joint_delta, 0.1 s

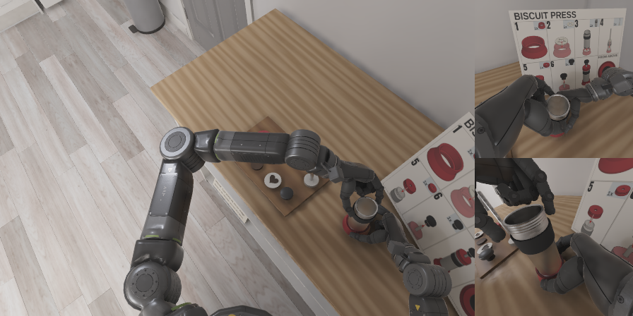R joints 72 14 -63 74 -91 48 -151, 555 127 882, -38 66 -64, 86 51 1, 57, tips 16 10 125, 24 80 126, 7 84 125, -10 42 56, -22 41 51. L joints 97 55 -76 102 93 -53 51, 551 135 1000, -10 -58 -81, -99 16 1, 38, tips 15 -11 124, 15 -83 126, 6 -43 73, -10 -41 63, -22 -40 56. Torso joints 206. Base. Camera 224 -10 1804, 16 47 -87, 84 -52 -13

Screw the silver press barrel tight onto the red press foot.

R497498500495502500496485t501530495i498485498m499485497r500500500l501500500 L543482465603260394851501t500500500i501500500m500500501r500500501l500500501 T502 B500500500
